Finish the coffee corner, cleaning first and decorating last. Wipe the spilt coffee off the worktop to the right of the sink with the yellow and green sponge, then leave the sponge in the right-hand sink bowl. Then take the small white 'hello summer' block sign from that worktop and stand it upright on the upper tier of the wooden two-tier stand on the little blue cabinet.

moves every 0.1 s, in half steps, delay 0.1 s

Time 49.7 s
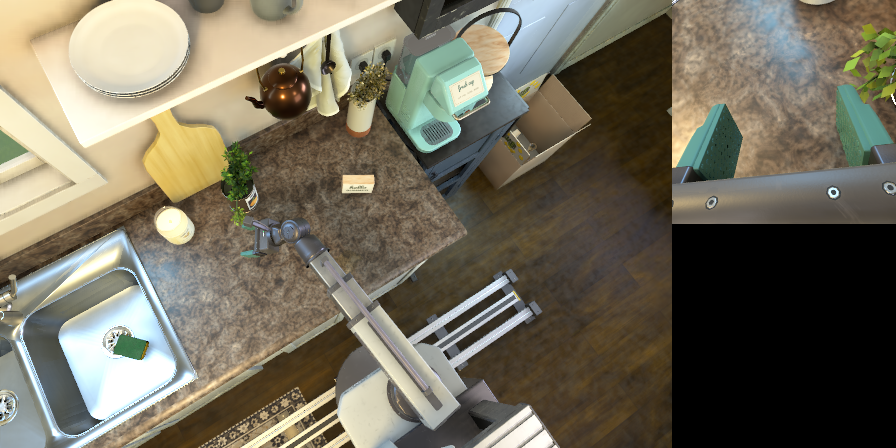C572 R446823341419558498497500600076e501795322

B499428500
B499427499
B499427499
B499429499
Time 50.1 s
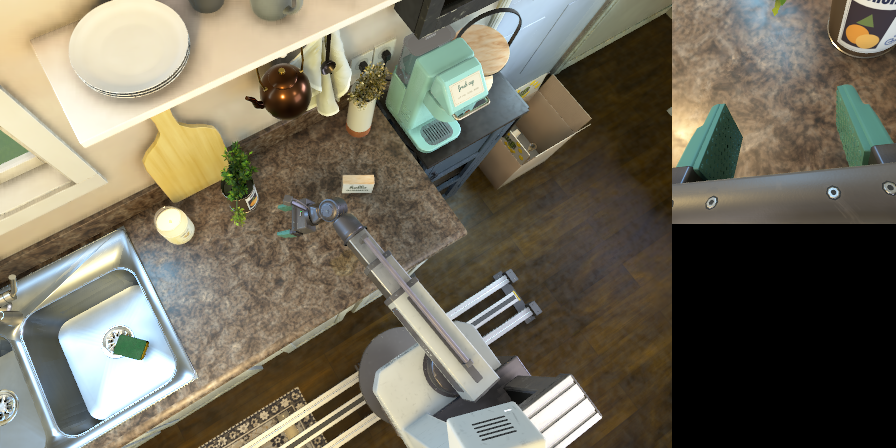C572 R473823358419558498498500600076e528795339

B499431499
B499434499
B499436499
B499440500
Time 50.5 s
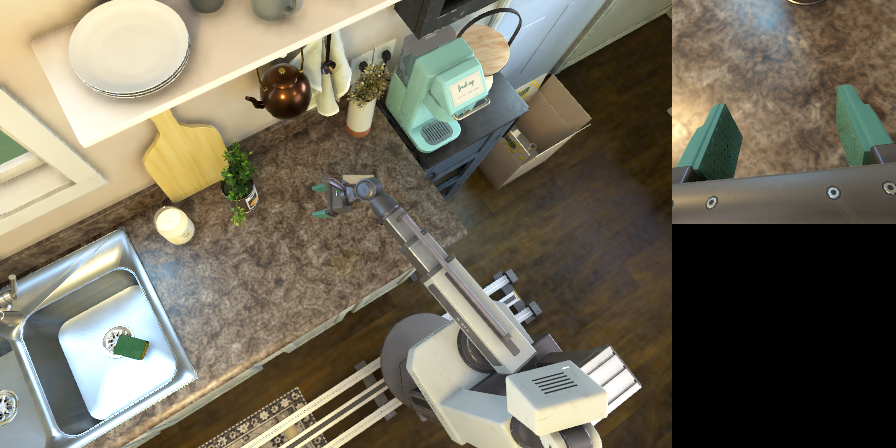C572 R498823374418558498498500600076e553795355

B500445500
B500451499
B499457499
B499463500
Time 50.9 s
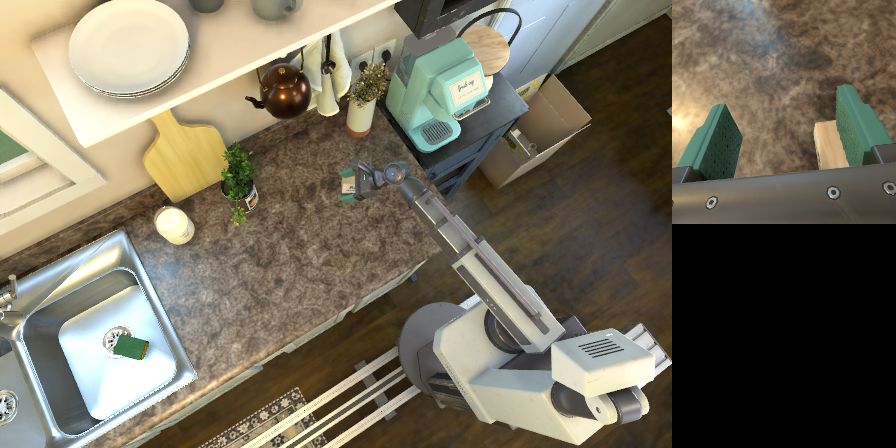C572 R519823387418558499498500600076e574795368

B500469500
B500476500
B500483500
B500490500
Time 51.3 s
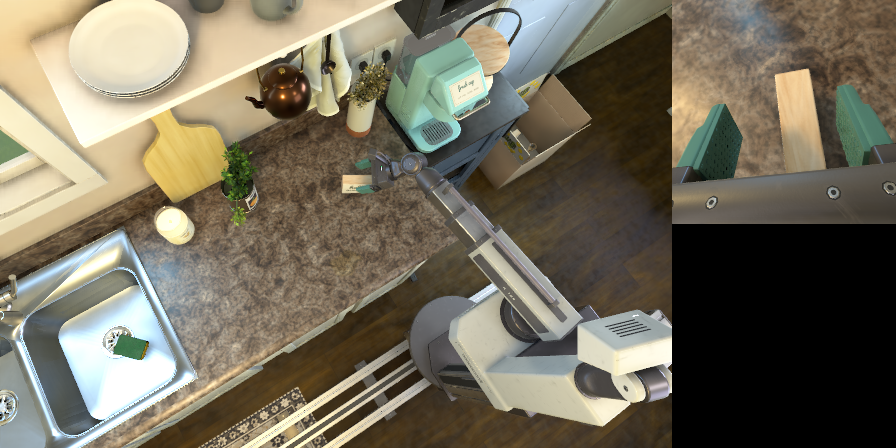C572 R531823394418558499498500600076e586795375

hold
hold
hold
hold
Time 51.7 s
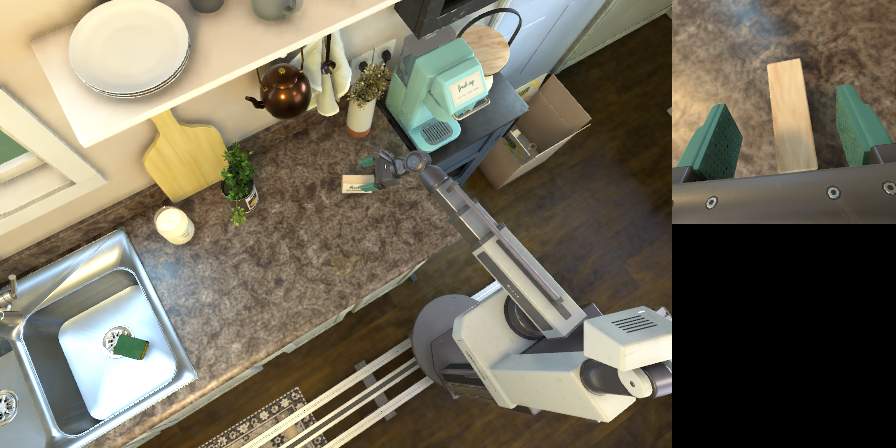C572 R533823395418558499498500600076e588795376

hold
hold
hold
R500508500e500508500
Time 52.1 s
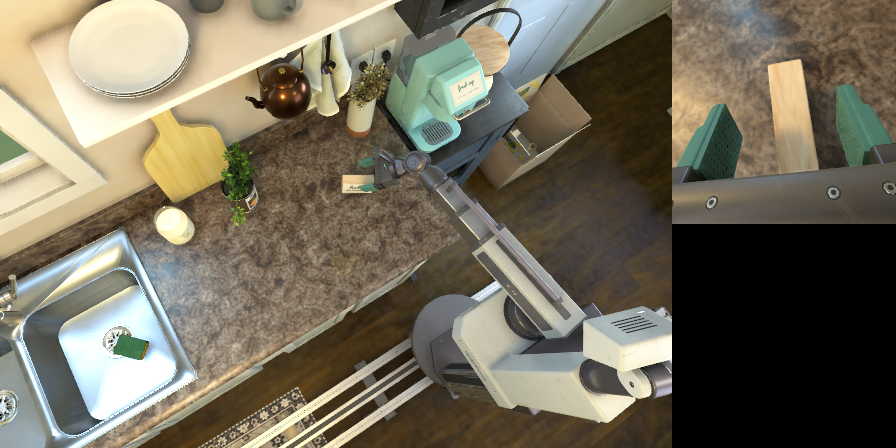C572 R533823395418558499498500600076e588795376

R500522500e500522500
R500540500e498538501
R500552500e498546501
R500558500e497548499
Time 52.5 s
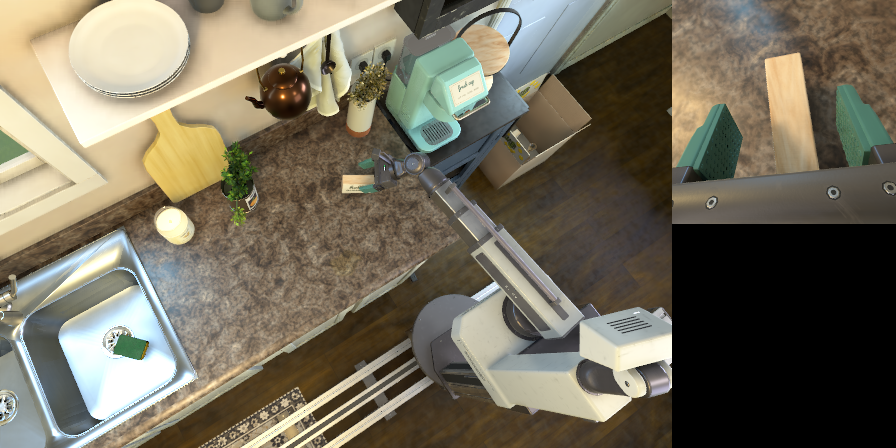C572 R533827395419558499498500600076e588799376

R500554500e498548501
R500542500e502546499
R500524500e503528501
hold
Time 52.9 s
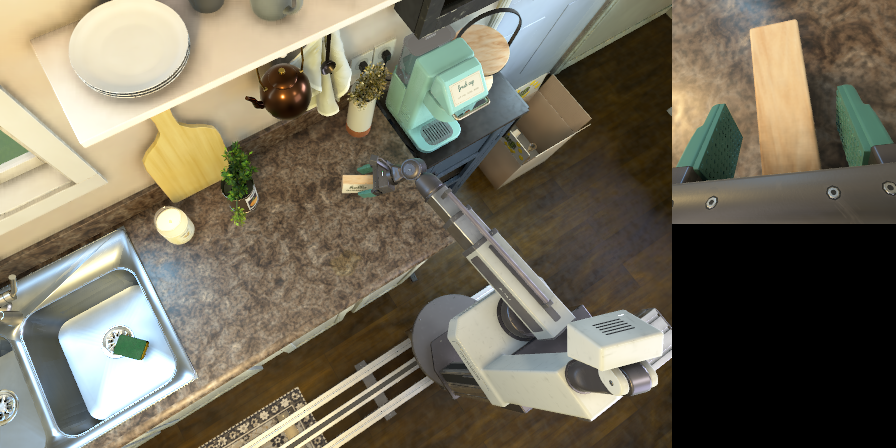C572 R533837395419558499498500600076e588809376

hold
hold
hold
R500500500500500500460
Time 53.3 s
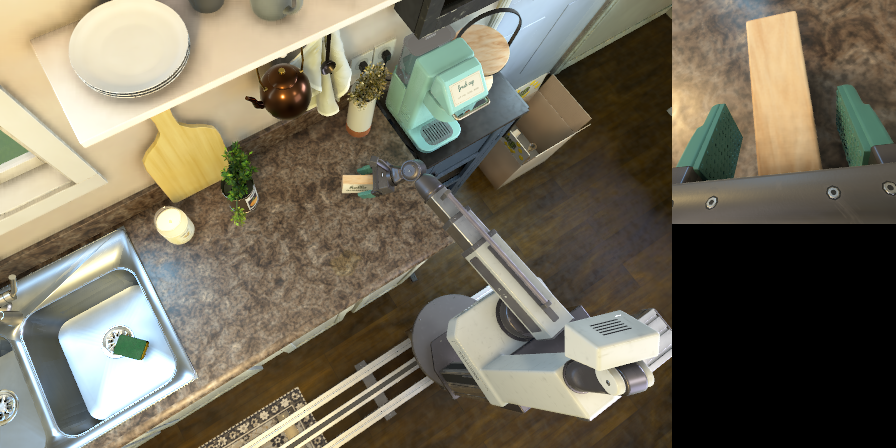C572 R533838395418558499498500600076e588810376

R500500500500500500460
R500500500500500500460
hold
R500500500500500500460
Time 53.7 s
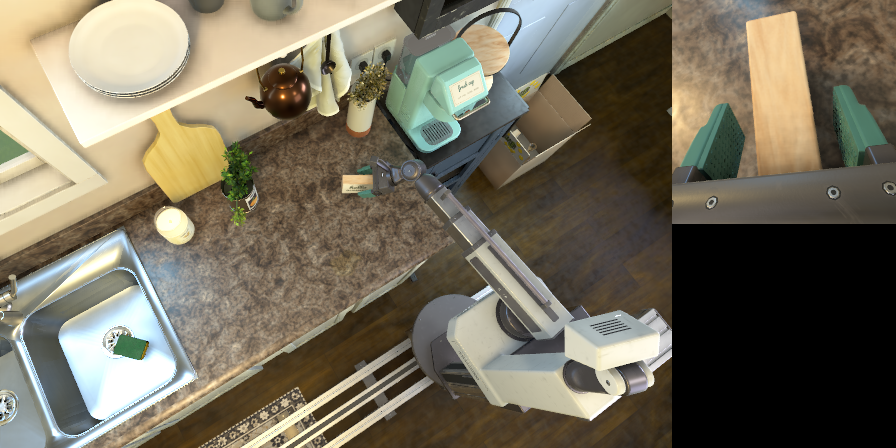C572 R533838395418558499498500600067e588810376

hold
hold
hold
hold
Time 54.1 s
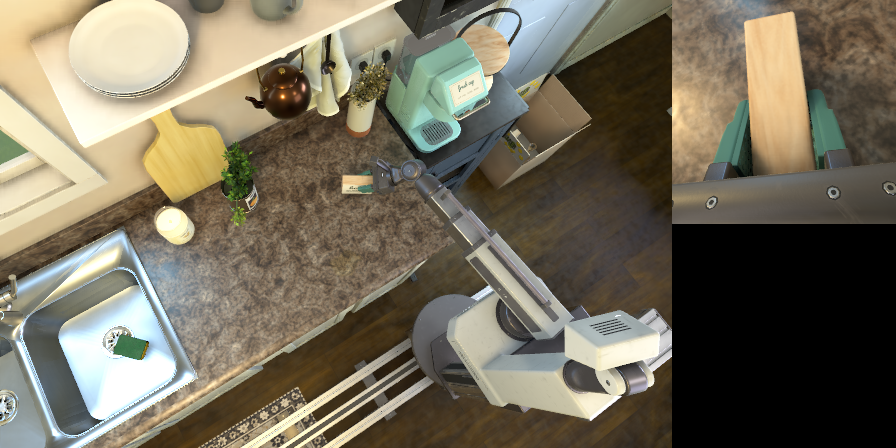C572 R533838395418558499498500600034e588810376

hold
hold
R500500500500500500490
hold
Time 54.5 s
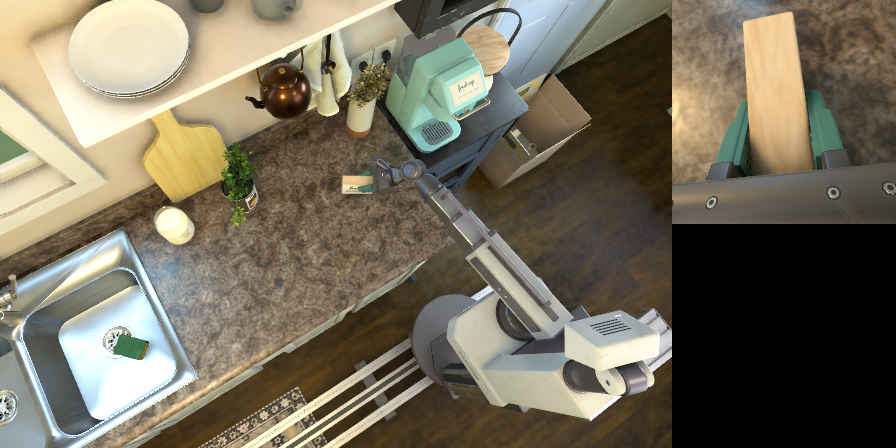C572 R533838395418558499498500600034e588810376

hold
hold
R500492500e500492500
R500480500e500480500
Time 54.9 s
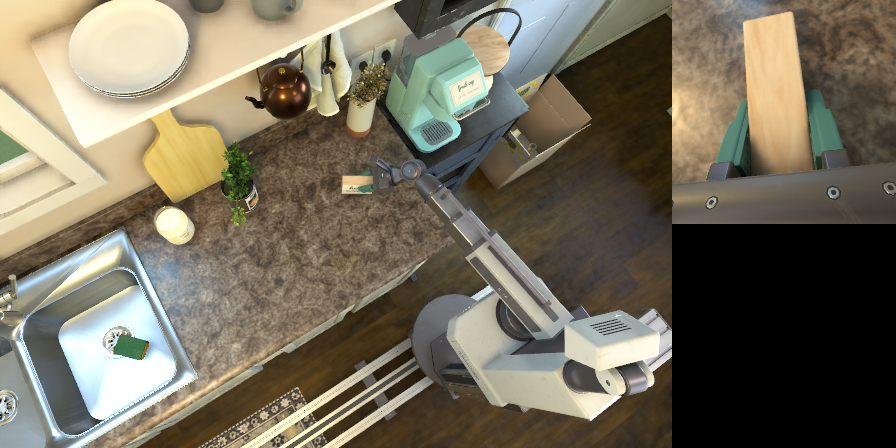C572 R533838395418558499498500600034e588810376

R500466500e500468500
R500456500e502458499
R500446500e504454500
R500438500e504452500
